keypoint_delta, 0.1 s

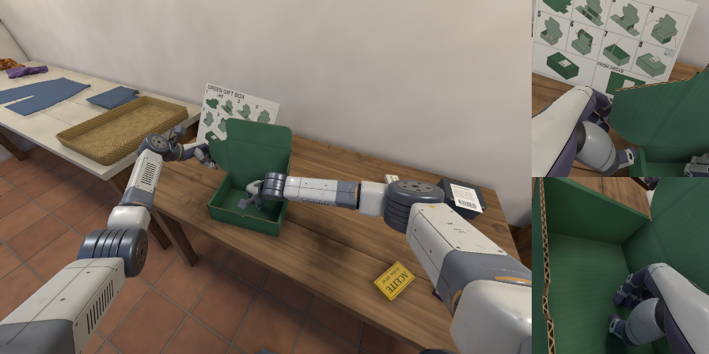R -36 624 483, 3 100 4, -55 -2 84, 16, tips 16 35 122, 20 64 124, 4 68 125, -12 70 121, -27 72 109. L -189 508 596, 71 70 -7, -3 -6 -100, 35, tips 15 -22 124, 21 -72 126, 4 -72 125, -13 -72 122, -27 -75 109. Base. Head -7 45. Camera 640, 0 70 71, 100 0 0

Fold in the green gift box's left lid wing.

R502520500511499486498501505t499491502i501504501m500500501r500500500l499501500 L489507494508478471513492478t500501500i500499500m500499500r500500500l500499500 B500500500
